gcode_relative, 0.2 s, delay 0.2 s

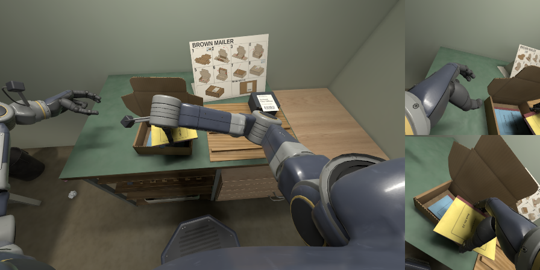R 474 16 957, -1 0 -100, 100 -3 -1, 96, tips 14 -14 122, 22 106 124, 5 104 125, -12 105 121, -28 106 101. L 622 275 1012, 2 -82 -57, -100 -3 0, 58, tips 15 -10 124, 24 -83 125, 6 -83 125, -10 -40 66, -22 -39 60. Base. Head -14 54. Camera 105 -17 1417, 56 -15 -81, -25 -97 0

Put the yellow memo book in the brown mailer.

T1 G91 G1 X7.4 Y14.9 Z-0.3 A0.3 B0.0 C-4.1 S88.6
T2 G91 G1 X0.1 Y0.4 Z-0.1 A0.0 B0.0 C0.0 S57.4
